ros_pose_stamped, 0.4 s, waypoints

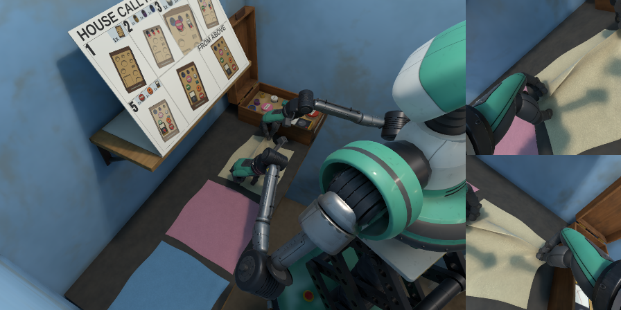R 523 57 58, -3 7 -100, 90 44 1, 0, tips 12 47 124, 22 45 124, 6 59 125, -10 43 56, -22 41 51. L 429 227 19, 1 -2 -100, -90 -44 0, 37, tips 15 -21 124, 23 -73 126, 6 -73 125, -10 -40 66, -21 -39 60. Base. Camera -109 601 912, 56 -34 -76, -54 -84 -3
right_pose: {position: {x: 0.5226, y: 0.0572, z: 0.0577}, orientation: {x: -0.528, y: -0.848, z: -0.022, w: 0.030}}
right_gripper: {position: 0.0000}
right_thumb: {thumb_x: 0.0120, thumb_y: 0.0468, thumb_z: 0.1242}
right_index: {index_x: 0.0217, index_y: 0.0450, index_z: 0.1238}
right_middle: {middle_x: 0.0056, middle_y: 0.0595, middle_z: 0.1250}
right_ring: {ring_x: -0.0100, ring_y: 0.0426, ring_z: 0.0562}
right_little: {little_x: -0.0217, little_y: 0.0415, little_z: 0.0513}
left_pose: {position: {x: 0.4292, y: 0.2272, z: 0.0187}, orientation: {x: 0.848, y: -0.529, z: 0.012, w: 0.006}}
left_gripper: {position: 0.0368}
left_thumb: {thumb_x: 0.0146, thumb_y: -0.0209, thumb_z: 0.1242}
left_index: {index_x: 0.0233, index_y: -0.0726, index_z: 0.1255}
left_middle: {middle_x: 0.0062, middle_y: -0.0728, middle_z: 0.1251}
left_ring: {ring_x: -0.0103, ring_y: -0.0404, ring_z: 0.0664}
left_little: {little_x: -0.0214, little_y: -0.0389, little_z: 0.0595}
base: {forward: 0.0000, left: 0.0000, turn_left: 0.000}

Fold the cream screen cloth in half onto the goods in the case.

right_gripper: {position: 0.0003}
right_thumb: {thumb_x: 0.0183, thumb_y: 0.0749, thumb_z: 0.1105}
right_index: {index_x: 0.0190, index_y: 0.0333, index_z: 0.1179}
right_middle: {middle_x: 0.0052, middle_y: 0.0440, middle_z: 0.1181}
right_ring: {ring_x: -0.0100, ring_y: 0.0422, ring_z: 0.0563}
right_little: {little_x: -0.0210, little_y: 0.0406, little_z: 0.0518}
left_pose: {position: {x: 0.4295, y: 0.2273, z: 0.0132}, orientation: {x: 0.848, y: -0.529, z: 0.013, w: 0.006}}
left_gripper: {position: 0.0387}
left_thumb: {thumb_x: 0.0155, thumb_y: -0.0196, thumb_z: 0.1242}
left_index: {index_x: 0.0243, index_y: -0.0735, index_z: 0.1255}
left_middle: {middle_x: 0.0062, middle_y: -0.0737, middle_z: 0.1258}
left_ring: {ring_x: -0.0103, ring_y: -0.0404, ring_z: 0.0665}
left_little: {little_x: -0.0210, little_y: -0.0387, little_z: 0.0600}
base: {forward: -0.0001, left: 0.0000, turn_left: 0.000}
